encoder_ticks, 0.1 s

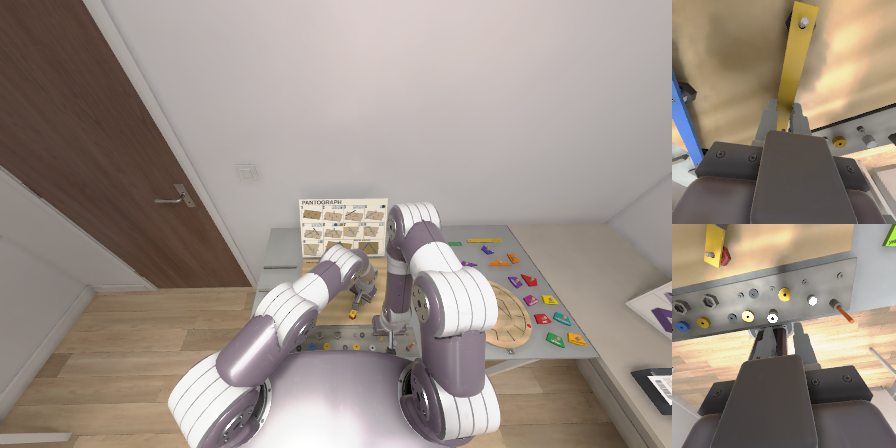R joints -6 40 41 121 0 -23 5, 256 -170 129, 1 0 -100, 1 -100 0, 28. L joints -40 81 9 64 0 26 5, 418 -115 42, 0 0 -100, -59 -81 0, 21. Torso joints 872. Base. Camera 22 -3 955, 67 -1 -74, -2 -100 0
1981,2499,2518,3428,2050,1790,2108,28,1588,2971,2149,2773,2045,2344,2101,21,872,0,0,2048

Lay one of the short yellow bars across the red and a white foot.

1982,2499,2518,3428,2050,1790,2108,28,1587,2982,2149,2763,2036,2339,2110,32,873,0,0,2048
